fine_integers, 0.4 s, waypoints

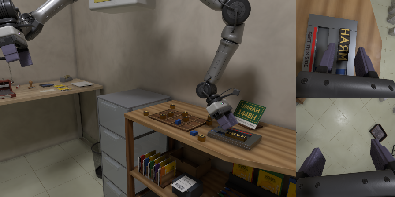R 517 -32 1203, 0 35 -94, 72 65 24, 94. L 29 574 931, 18 67 -72, 96 -26 0, 42. Camera 889 738 1260, -81 -53 -26, -55 84 0
51739,-3218,120270,-11585,-27283,-4939,9400,2853,57397,93128,-20331,-15549,-8198,4197

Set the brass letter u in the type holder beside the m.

51733,-3242,120270,-11602,-27280,-4933,9400,3889,56093,94142,-22897,-12755,-9236,4197
